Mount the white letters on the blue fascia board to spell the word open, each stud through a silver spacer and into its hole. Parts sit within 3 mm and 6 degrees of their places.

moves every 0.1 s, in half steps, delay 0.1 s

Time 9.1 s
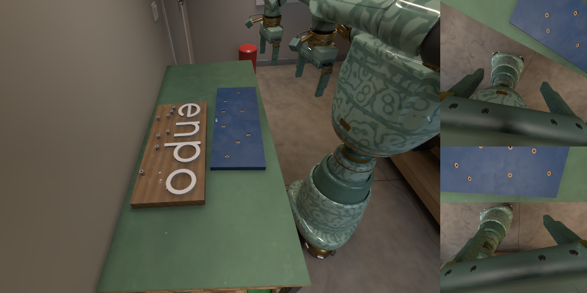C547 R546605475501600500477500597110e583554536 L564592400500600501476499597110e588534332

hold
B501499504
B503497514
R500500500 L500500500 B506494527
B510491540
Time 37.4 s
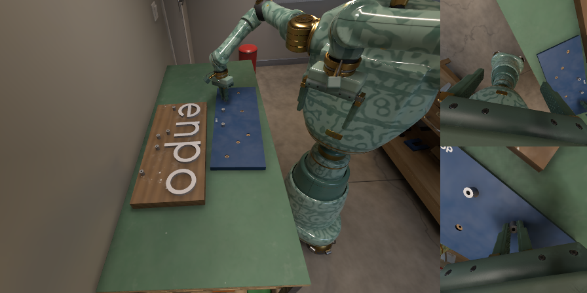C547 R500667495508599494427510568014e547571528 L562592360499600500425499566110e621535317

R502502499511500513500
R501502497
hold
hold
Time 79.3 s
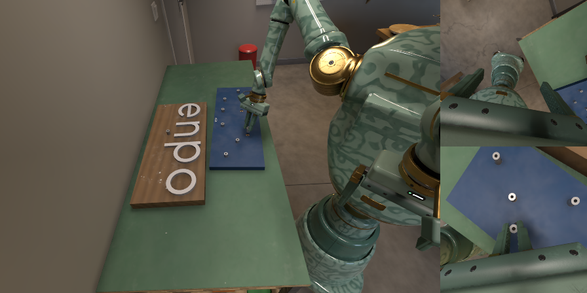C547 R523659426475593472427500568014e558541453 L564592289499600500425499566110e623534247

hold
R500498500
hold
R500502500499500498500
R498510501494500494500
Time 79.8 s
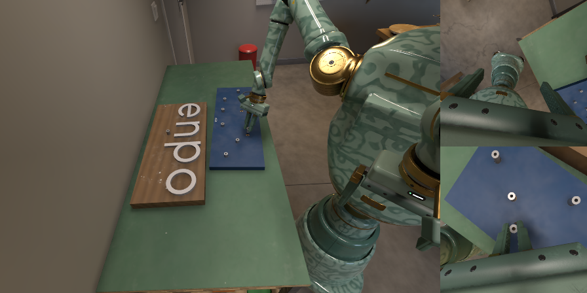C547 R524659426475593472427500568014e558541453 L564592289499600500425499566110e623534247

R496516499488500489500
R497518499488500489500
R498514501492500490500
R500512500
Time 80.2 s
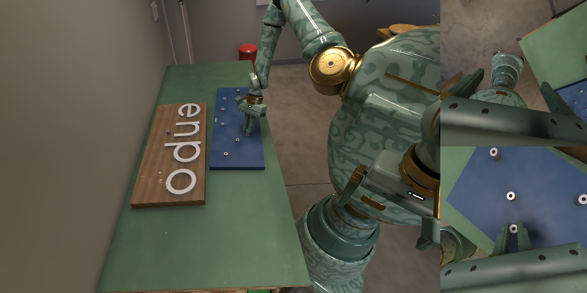C547 R523663426482592465427511568014e549543452 L564592289499600500425499566110e623534247

R500510500
R497506503
R497504505504500505500
R499504503513500513500
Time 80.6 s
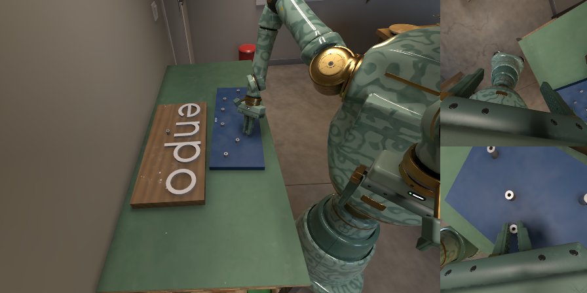C547 R523664426483592465427512567014e549544452 L564592289499600500425499566110e623534247

R500506500516500518500
R500508500510500511500
R500508500
hold
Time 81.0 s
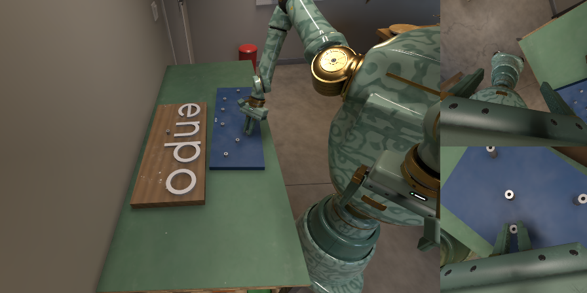C547 R523664426474592472427500568014e558546455 L564592289499600500425499566110e623534247

hold
hold
hold
R500498500
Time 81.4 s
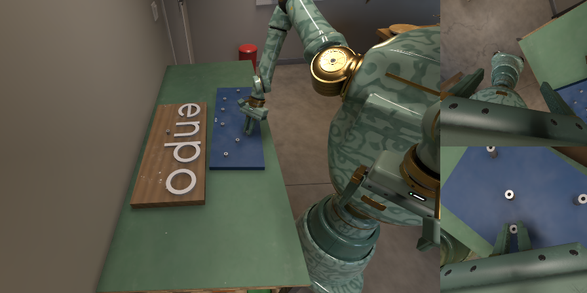C547 R523664426474592472427500568014e558546455 L564592289499600500425499566110e622534247

R500486500
R500472500
R502468499
R502480499
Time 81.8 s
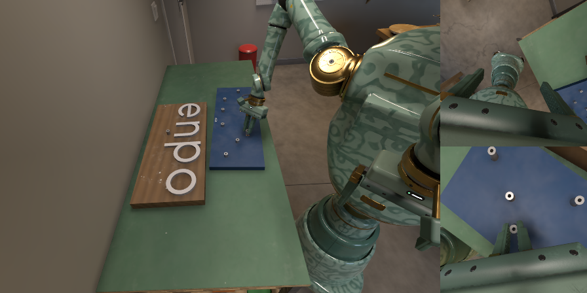C547 R523661426475593472427500568014e558541453 L564592289499600500425499566110e623534247

hold
hold
R500500500
R500500500502500499500
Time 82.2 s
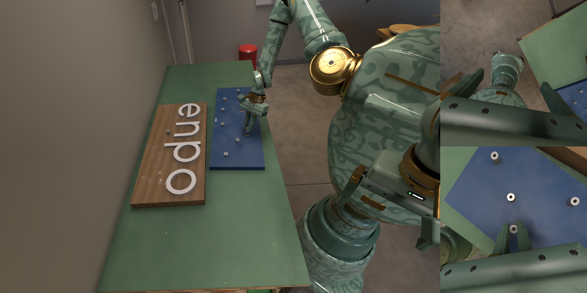C547 R523659426474593472427500568014e558540453 L564592289499600500425499566110e623534247

R500500500510500497500
R502500499516500497500
R503500501512500498500
hold
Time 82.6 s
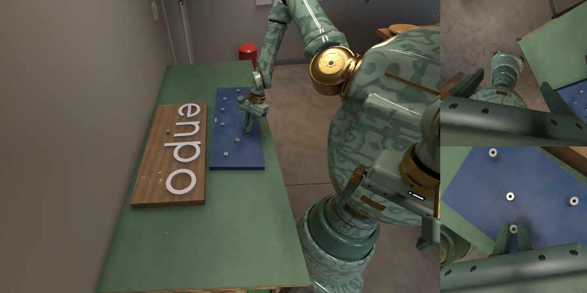C547 R523659426476595479427496568014e556540452 L564592289499600500425499566110e623534247

hold
R500500500
hold
hold
R500508500506500504500
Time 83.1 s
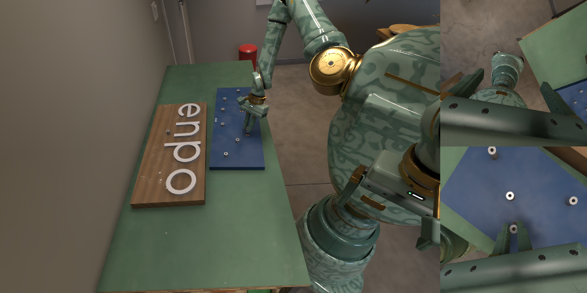C547 R523659426476595480427496568014e556540452 L564592289499600500425499566110e623534247

R498518501510500511500
R498518501511500513500
R500514500510500511500
R500512500
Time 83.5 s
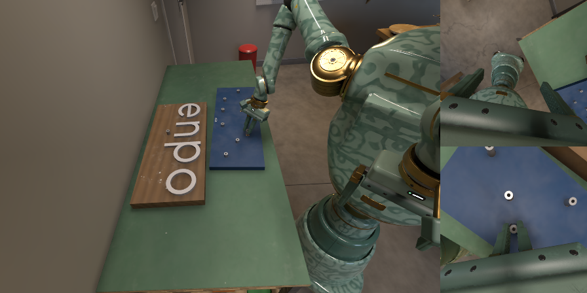C547 R523663427468594487427485567014e564548457 L564592290499600500425499566110e623534247

R500512500503500501500
R503508497
R505502496499500498500
R503504497490500489500
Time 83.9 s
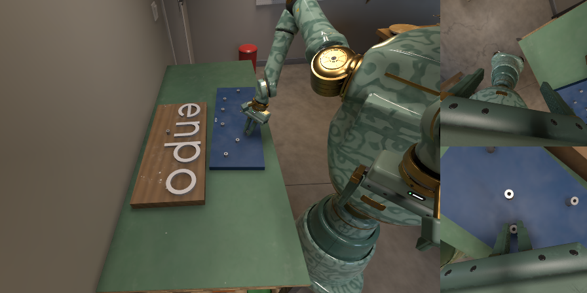C547 R523665426468594488428484567014e565550458 L564592289499600500425499566110e623534247

R498504501484500482500
R496504501487500487500
R498504501
R500504500
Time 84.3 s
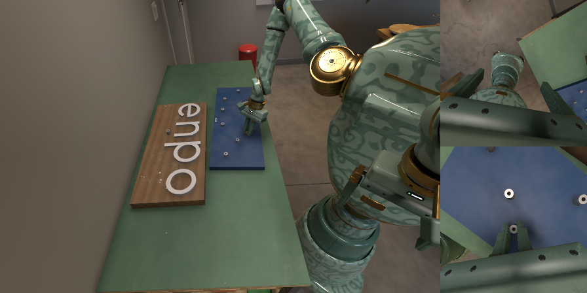C547 R523665426476595480427496568014e556546455 L564592289499600500425499566110e622534247

R500504500500500500500
hold
hold
R500504500500500500518
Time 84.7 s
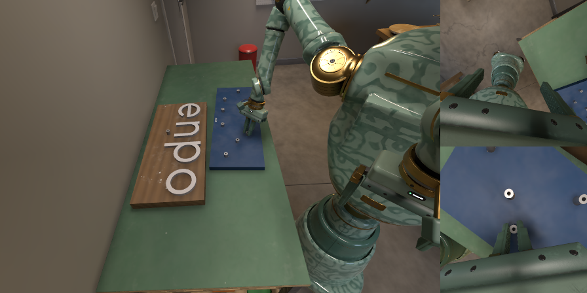C547 R523665426476595480427496568014e555546455 L564592289499600500425499566110e623534247

hold
hold
hold
R500496500
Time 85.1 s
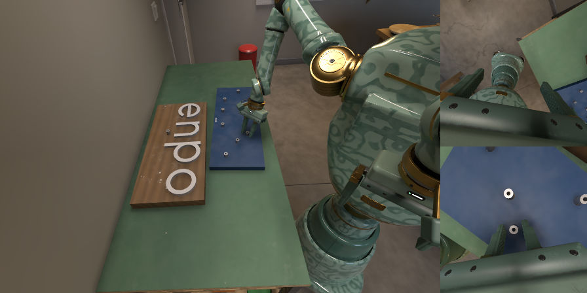C547 R523666426477595479427497568032e555547455 L564592289499600500425499566110e623534247

R500490500
R500480500
R498462501
R494450502500502500503
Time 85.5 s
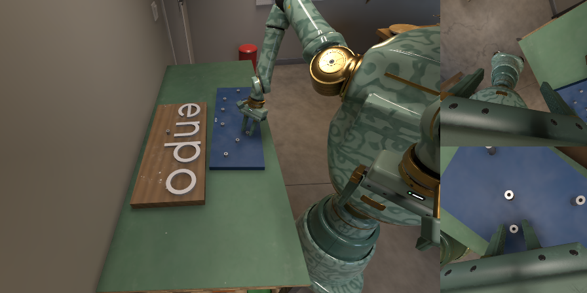C547 R522661426476595480427496568032e555542453 L564592290499600500425499566110e623534247

R473452502502504499500
R448464502502508499500
R423480504499514498500
R405492506499516496500
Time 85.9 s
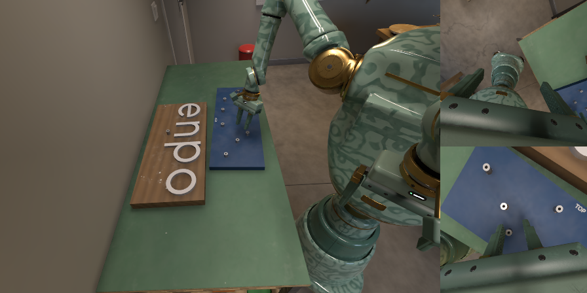C547 R512653427476595482431496572035e546533445 L564592289499600500425499566110e623534247

R399496506501518497500
R399496506501518497500
R397494506501518497500
R397496506501518497500
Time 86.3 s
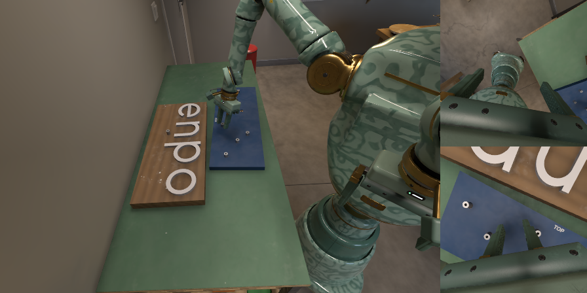C547 R490652428477596486441498581035e525531431 L564592289499600500425499566110e623534247

R395496507501518497500
R394494510499518498500
R396494509499518498500
R398494508501518497500
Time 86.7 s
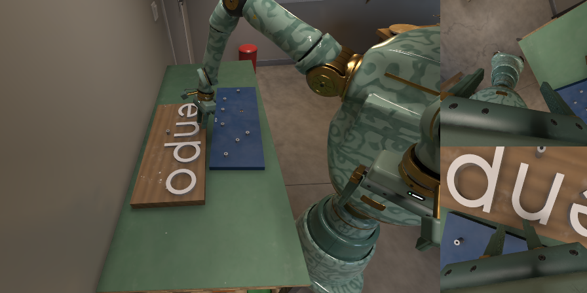C547 R467652430478597489452499588035e510537415 L564592289499600500425499566110e623534247

R398494508501518497500
R398492508501518497500
R399494508499516498500
R406498508500516500500
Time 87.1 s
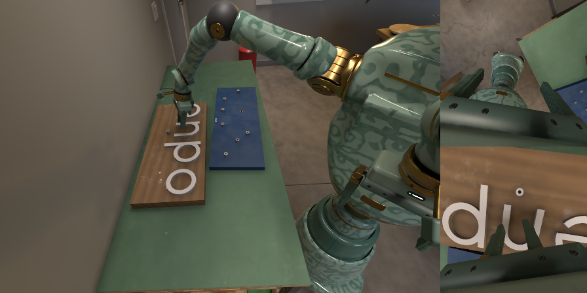C547 R445651430480598492464500593035e500549404 L564592289499600500425499566110e623534247

R427510509502512499500
R449518506502508499500e492558513
R475520506
R491516505
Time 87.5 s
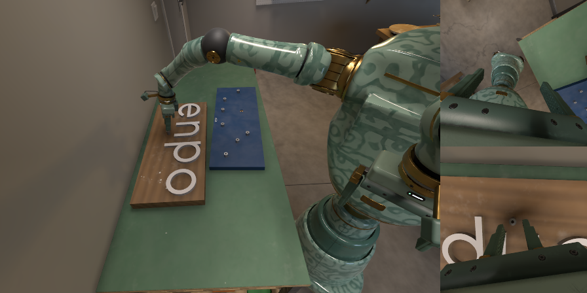C547 R434655431481598494470500595035e497562405 L564592289499600500425499566110e623534247

hold
hold
R500498500
hold
hold
